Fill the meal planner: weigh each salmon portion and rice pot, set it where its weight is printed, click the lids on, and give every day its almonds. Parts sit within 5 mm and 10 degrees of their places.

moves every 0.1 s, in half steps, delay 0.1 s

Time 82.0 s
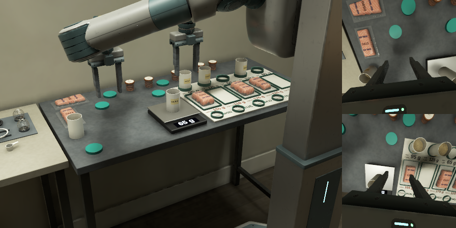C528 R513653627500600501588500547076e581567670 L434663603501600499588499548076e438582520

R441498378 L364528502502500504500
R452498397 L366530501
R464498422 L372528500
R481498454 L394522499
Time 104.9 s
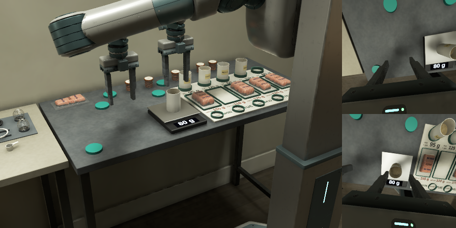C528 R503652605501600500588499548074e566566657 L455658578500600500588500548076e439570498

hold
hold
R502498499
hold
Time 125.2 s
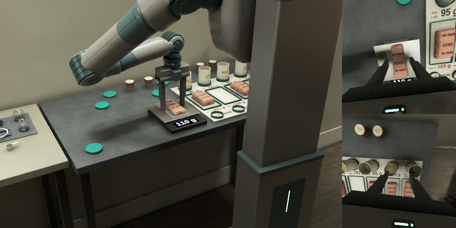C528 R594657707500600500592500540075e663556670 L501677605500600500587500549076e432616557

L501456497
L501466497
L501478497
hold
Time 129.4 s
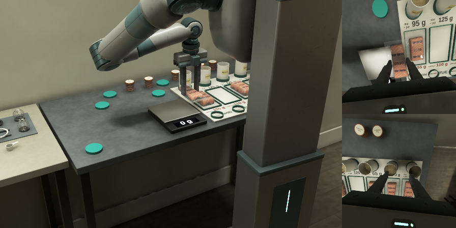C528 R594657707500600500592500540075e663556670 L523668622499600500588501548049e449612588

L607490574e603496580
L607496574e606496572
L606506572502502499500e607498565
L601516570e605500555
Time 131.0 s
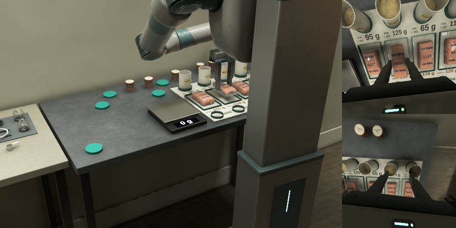C528 R594657707500600500592500540075e663556670 L556678646500600500588500548049e482614605

L499536498
L497528499
L499516498
L498506496502500499510
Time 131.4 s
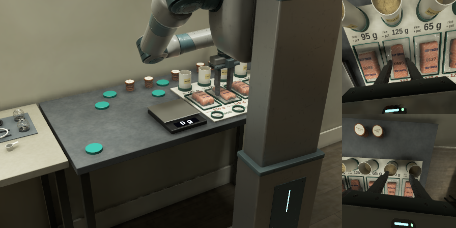C528 R594657707500600500592500540075e663556670 L556684646500600500588500548049e483616604

hold
L499500498
L499498498500500500500
hold
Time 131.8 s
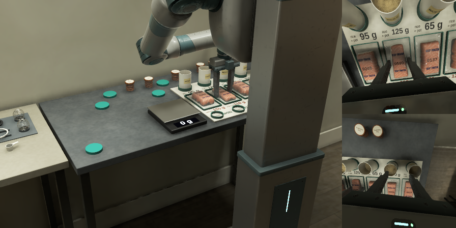C528 R594657707500600500592500540075e663556670 L556685646500600500588500548059e482617603

hold
L499496498
L499480498
R496496495 L499458498
R482494489 L498438496
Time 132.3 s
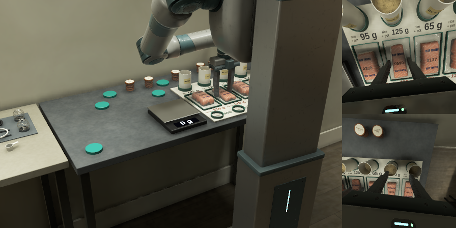C528 R594657707500600500592500540075e663556670 L556682646500600500588500548059e482616604

R459490479 L491428495
R427484466 L465434492e464470512
R398478452500498500503 L433446489500500500503
R376476443 L398464484
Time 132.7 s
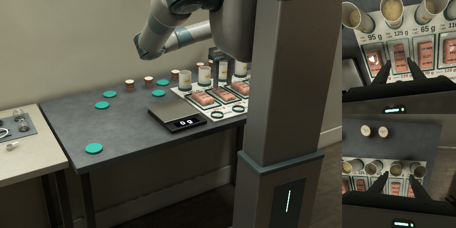C528 R584655702500600500592500540077e657556672 L552672646500600501588500548062e477612605

R367476438500496500500 L374474481500500500504
R367478436e395494531 L362484478
R367480436500496500500 L357490478498500501505
R367482438500496500500 L357494478
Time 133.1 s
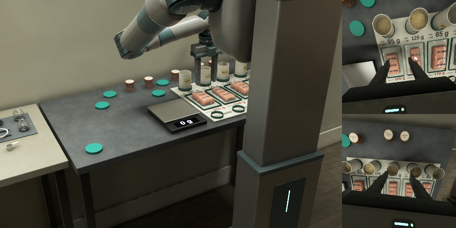C528 R563652692500600500591500541078e641555677 L531668643500600501588499548071e459609598

R367484438500496500503 L357496478498500501505e391472436
R365488437500496500500 L357498478e393468431
R365490437500496500500 L357500478500500500503
R364494435501496502500 L356502479
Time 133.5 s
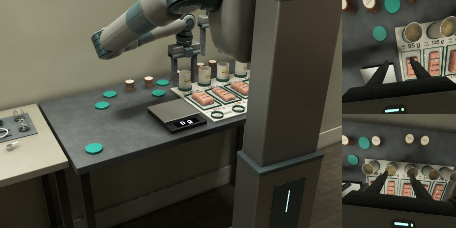C528 R541650682501600500590499543081e621556679 L508668639500600500588500548079e441605586

R365498437501496502500 L356502479
R367502436501496502500 L357502478
R367508438 L358504480
R369514437500496500500 L358504480e433462423
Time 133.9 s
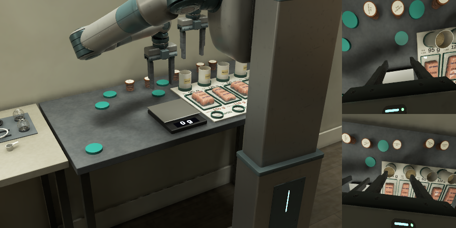C528 R518650672500600500589500545081e600558677 L484669636501600500588499548079e427600572

R370524439 L358504480e439460425
R373536440501496502500 L358504480e445460429
R378550442 L358506480e452464430
R393570451 L360506479
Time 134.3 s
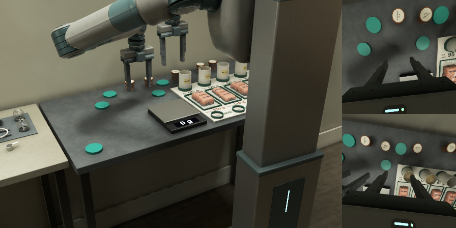C528 R497656662501600500588499547081e578564670 L460670632501600500588499548079e417593559

R413586459501498502500 L360506479
R443588473 L363508480
R471574485 L368508482
R490546493 L391506484
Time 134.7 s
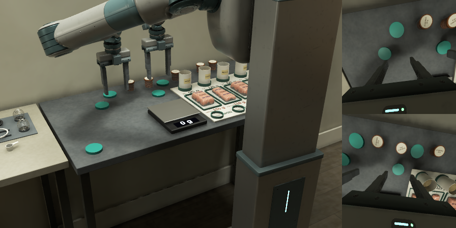C528 R485668657501600500588499548081e567572663 L440672629501600500588499548079e413589551

R501522497 L418504485
L452500492
hold
hold
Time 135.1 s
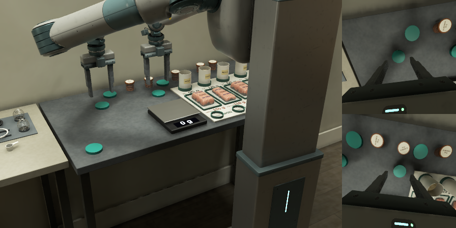C528 R485673656500600500588500548081e565576661 L426673627501600500588499548079e410587545

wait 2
R502498499
hold
L504496500
L507496501
hold
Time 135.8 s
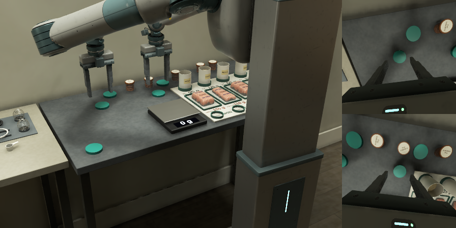C528 R485673656500600500588500548081e565576661 L426673627500600500588500548079e410587545

hold
hold
hold
R504514500 L502514499
R505534502 L502532499
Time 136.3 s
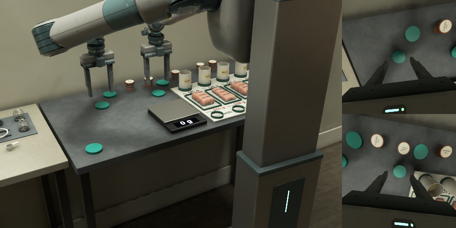C528 R485673656500600500588500548081e565576661 L426673628500600500588500548079e411587545

R507560501 L503558501e513524514
R507574501 L503572501e517530517
R506568499 L502568499e517528517
R504550500 L502552499
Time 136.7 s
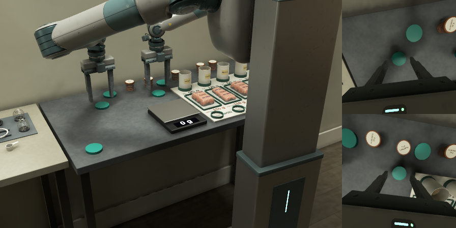C528 R485681657501600500588500548081e564581659 L426680628501600500588500548079e412590547

R504528500 L502528499
hold
hold
hold
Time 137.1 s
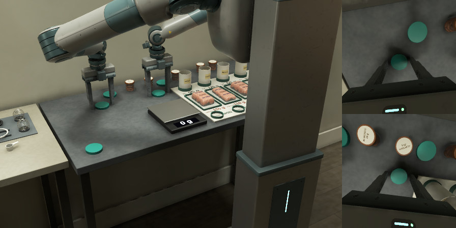C528 R485688657500600500588500548081e563585657 L426687628500600500588500548079e414593548

R502498499500500500467 L504498498501502502469
hold
hold
L502498499500500500500
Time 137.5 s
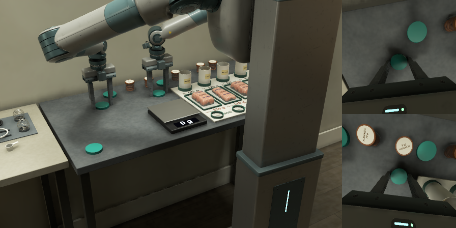C528 R485688657500600500588500548059e563585657 L426688628500600500588500547058e414593548

hold
hold
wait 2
R504494498 L502494499
R504480498 L504478498
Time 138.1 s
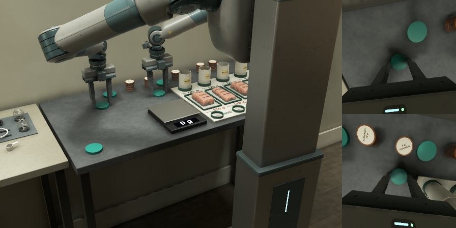C528 R485688657501600500588500548059e563585657 L426688628500600500588500547058e414593548

R504458498 L507460501
R504424500 L527440511
R510396502 L550430523
R526380512 L579430536
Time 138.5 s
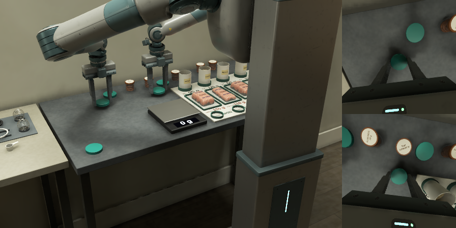C528 R485680657500600500588500548059e565579660 L428681629500600501588500547058e413590548

R545380521 L600434548
R571394533 L616444554
R591410544 L619452557e535506585
R605428550 L622458558e540504591
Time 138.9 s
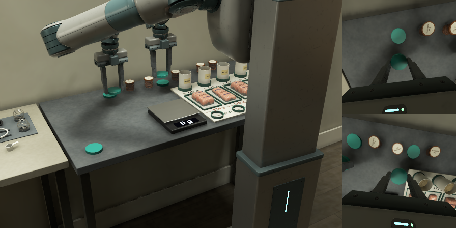C528 R491664660500600501588500548059e572569667 L441672636500600500588500547058e415591556

R614442555e609452544 L624462557
R618456560e613458538 L624466557
R623468560 L625468559
R624476562 L625470559
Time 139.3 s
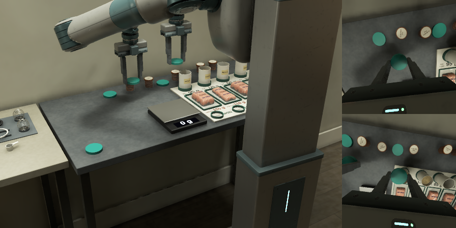C528 R510653671500600500588500548059e595559676 L463666647500600500588500547058e424592574

R624482562 L625472559
R624488563 L625474559
R624494562 L625476559
R624498562 L625478561
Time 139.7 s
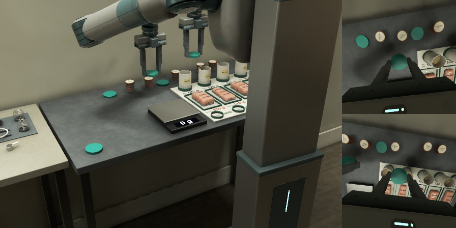C528 R530650682500600500588500548059e614556679 L483661657500600500588500548058e436594590

R624500562 L627478560e594496588
R624504562 L625478559
R624506562 L625478559
R624508562e593500486 L625480559
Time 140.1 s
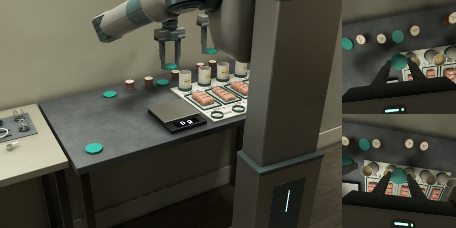C528 R550650692500600500588500548059e632556678 L504658668500600500588500547058e452593604

R624510562e591496482 L625480559
R621512561 L622482558
R613514558 L616484554
R593512547 L595486544
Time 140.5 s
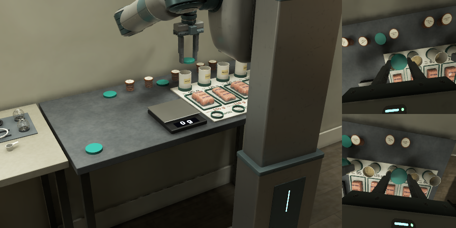C528 R568652702500600500588500548059e644555676 L522656677500600499588501547058e466591613

R571510533 L571490533
R542504518 L542492518
hold
hold
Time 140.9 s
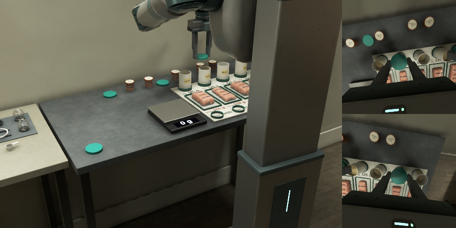C528 R582655709500600500588500548059e653556674 L536654684499600500588501548058e480589620

hold
hold
hold
L498498496
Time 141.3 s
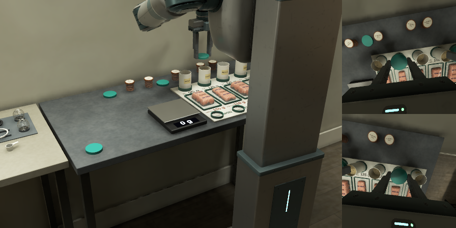C528 R582654710500600500588500548059e653556674 L536654684500600500588500547058e480589620

hold
L496498495
hold
hold
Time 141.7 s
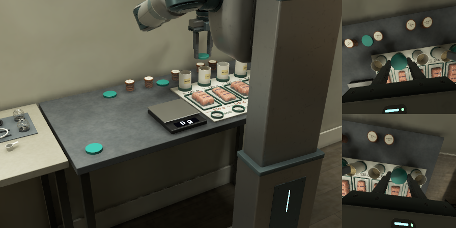C528 R582654710500600500588500548059e653556673 L536654684500600500588500547058e480590620

hold
R503502492504500503500 L502504490503500501500
R504508485506500504500 L506510484505500502500
R510518473509500505500 L510518473509500505500e491514491
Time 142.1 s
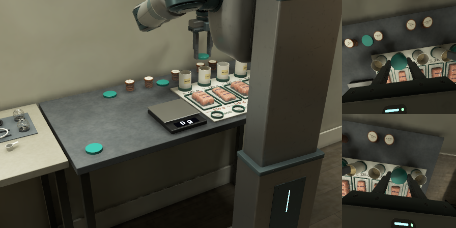C528 R582655709499600501588500548059e655557673 L536655683499600501588500547058e479590619

R512524468509500505500 L513526467509500505500e492518488
R514530469509500505500 L512532468509500505500
R511532475509500505500 L510536473509500505500
R506530484510500507500 L507532481509500505500
